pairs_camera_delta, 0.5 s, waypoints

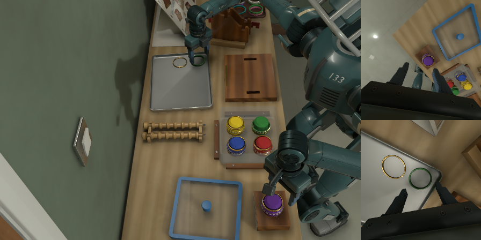R 80 -271 1704, 8 63 77, 77 -53 36, 72. L 268 189 1057, 9 62 78, -59 -60 55, 60. Base. Camera 1209, -8 -62 -78

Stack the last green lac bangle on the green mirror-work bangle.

R: position x=-9 y=-9 z=+11 rotation rx=+0.5 ry=+0.1 rz=+0.5
